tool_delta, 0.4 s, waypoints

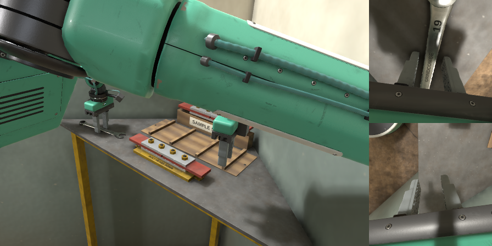R 120 393 602, 0 100 0, 44 0 90, 32. L -306 538 1006, 0 100 0, -47 0 -88, 36. Base. Camera 1403, 2 45 89, 100 -4 0

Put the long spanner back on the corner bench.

R500500500500500500500 L500500471 B500500500
